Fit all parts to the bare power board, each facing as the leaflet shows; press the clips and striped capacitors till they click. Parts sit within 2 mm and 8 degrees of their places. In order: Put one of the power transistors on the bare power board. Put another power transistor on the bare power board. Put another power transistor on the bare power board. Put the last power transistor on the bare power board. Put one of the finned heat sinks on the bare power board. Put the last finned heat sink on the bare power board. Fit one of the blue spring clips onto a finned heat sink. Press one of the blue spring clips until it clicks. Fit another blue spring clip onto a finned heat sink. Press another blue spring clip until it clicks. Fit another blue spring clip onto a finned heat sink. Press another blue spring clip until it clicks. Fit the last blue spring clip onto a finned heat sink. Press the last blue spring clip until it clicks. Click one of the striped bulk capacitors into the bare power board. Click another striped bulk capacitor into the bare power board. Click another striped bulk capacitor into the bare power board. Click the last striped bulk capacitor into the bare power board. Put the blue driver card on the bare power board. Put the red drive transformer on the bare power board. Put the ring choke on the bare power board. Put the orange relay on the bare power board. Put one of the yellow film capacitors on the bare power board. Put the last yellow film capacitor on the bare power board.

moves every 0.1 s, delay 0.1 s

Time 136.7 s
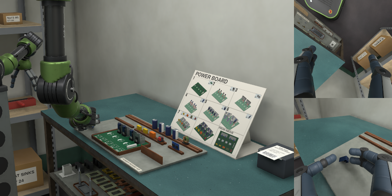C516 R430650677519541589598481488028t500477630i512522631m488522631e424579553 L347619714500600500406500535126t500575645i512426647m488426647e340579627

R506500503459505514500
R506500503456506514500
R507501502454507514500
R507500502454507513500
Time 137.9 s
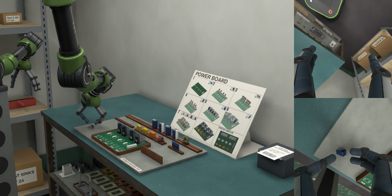C516 R434654678501600501598500482030t500476630i512523631m488523631e432575592 L347619715500600500406500535126t500575645i512426647m488426647e340579626

hold
hold
hold
R499505498500504500500
R498511498500508500500
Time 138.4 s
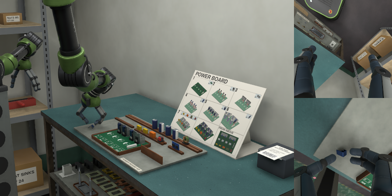C516 R433654678500600500598500482030t500476630i512523631m488523631e433575593 L347619714500600500406500535126t500575645i512426647m488426647e340579627

R497515497
R498514498
R499509498
hold
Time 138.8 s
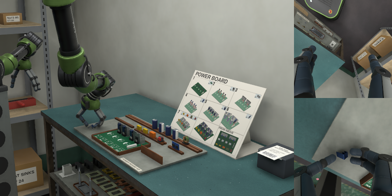C516 R433658677500600500597500475030t500476630i512523631m488523631e433575593 L347619714500600500406500535126t500575645i512426647m488426647e340579627

hold
R500500499t500504500i500496500m500496500
Rt500505500i500495500m500495500
Rt500505500i500495500m500495500
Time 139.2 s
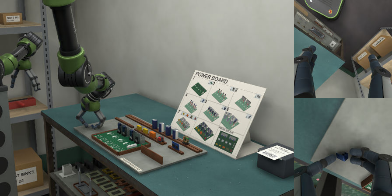C516 R433659677500600500597500475029t500477629i512522631m488522631e433575593 L347619714500600500406500535126t500575645i512426647m488426647e340579627

Rt500505500i500495500m500495500
Rt500501500i500499500m500499500
Rt500502499i500498499m500498499
Rt500503498m500498498
Ri500498499
Ri500498499m500497499
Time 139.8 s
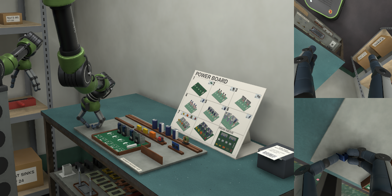C516 R433659677500600500597500475017t500483629i512517630m488517630e433575593 L347619714500600500406500535126t500575645i512426647m488426647e340579627

Rm500498500
hold
hold
R500491499
R501482498501499498500
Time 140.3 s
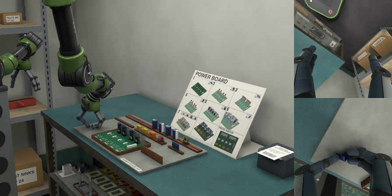C516 R433659677500600500597500475017t500483629i512517630m488516630e433575593 L347619714500600500406500535126t500575645i512426647m488426647e340579627

R505471494503496496500
R510465488505492492500
R522464477506487488500
R533467466508483485500
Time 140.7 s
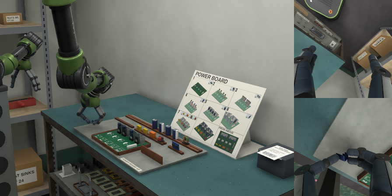C516 R434652676503600502598497478017t500483629i512517630m488516630e432576589 L347619715500600500406500535126t500575645i512426647m488426647e340579627

R545474455508479481500
R554481447508477477500
R558486443508475473500
R560489441507474471500
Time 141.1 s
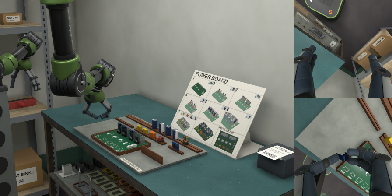C516 R447643665520597514598480498017t500483629i512517630m488516630e429579574 L347619714500600500406500535126t500575645i512426647m488426647e340579627

R560490440505475469500
R560490440503476469500
R559491442502478469500
R556493445501481471500
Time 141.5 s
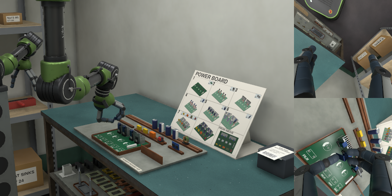C516 R466640647542586530585451520017t500483629i512517630m488516630e422579556 L347619714500600500406500535126t500575645i512426647m488426647e340579627

R549497451500484474500
R541502459499488479500
R530509470499492484500
R520515480499495488500
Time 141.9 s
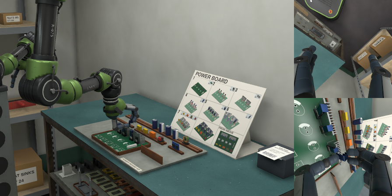C516 R483638632558571540563430534017t500483629i512517630m488516630e413576545 L347619714500600500406500535126t500575645i512426647m488426647e340579627

R511519489
R505519494
R502513497500499498500
hold
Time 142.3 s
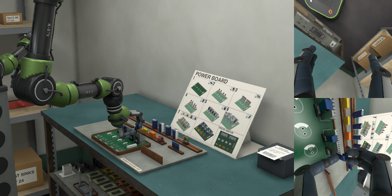C516 R488643627563565543554424537017t500483629i512517630m488516630e410576544 L347619714500600500406500535126t500575645i512426647m488426647e340579627

hold
R499501499500500500500
hold
hold
hold
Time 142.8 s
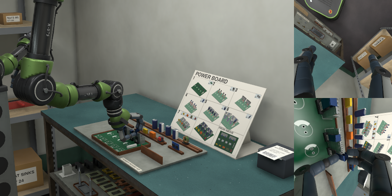C516 R488645627563565543553424537017t500483629i512517630m488516630e410576544 L347619714500600500406500535126t500575645i512426647m488426647e340579627

hold
R499501500501500499500
R499502500502501498500
R499504499503501497500
R499505499
R499505499
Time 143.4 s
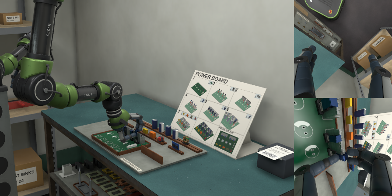C516 R488645627564563543552423536017t500483629i512517630m488516630e410575544 L347619714500600500406500535126t500575645i512426647m488426647e340579627

R499505499
R500505499
R500505499
R500504500
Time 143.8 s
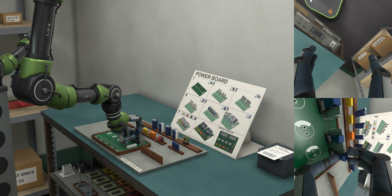C516 R488647627565562544551422535017t500483629i512517630m488516630e409575543 L347619714500600500406500535126t500575645i512426647m488426647e340579627

hold
hold
hold
Rt500502500i500499500m500498499
R501499500t500501500m500499500
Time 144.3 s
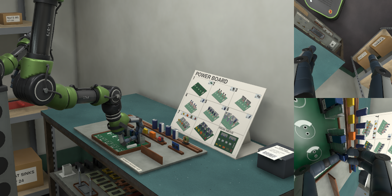C516 R488648627565562544551422535017t500483629i512517630m488516630e410575544 L347619714500600500406500535126t500575645i512426647m488426647e340579627

R501498500t500499500i500501500m500501500
Rt500498500i500502500m500502500
hold
Ri500501500
